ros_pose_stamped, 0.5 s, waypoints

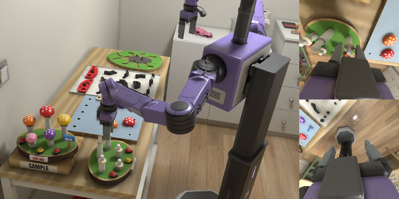R 397 -150 358, 0 0 -100, 0 -100 0, 94. L 320 503 109, 0 0 -100, 49 -87 0, 42. Camera -463 1342 983, 49 -70 -52, -79 -61 8
right_pose: {position: {x: 0.3965, y: -0.1500, z: 0.3585}, orientation: {x: 1.000, y: 0.000, z: 0.000, w: 0.000}}
right_gripper: {position: 0.0940}
left_pose: {position: {x: 0.3199, y: 0.5031, z: 0.1093}, orientation: {x: -0.967, y: -0.254, z: -0.003, w: 0.000}}
left_gripper: {position: 0.0419}

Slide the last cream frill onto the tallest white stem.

right_pose: {position: {x: 0.3967, y: -0.1495, z: 0.3585}, orientation: {x: 1.000, y: 0.001, z: 0.000, w: 0.000}}
left_pose: {position: {x: 0.3300, y: 0.4946, z: 0.1571}, orientation: {x: -0.967, y: -0.256, z: -0.003, w: 0.000}}
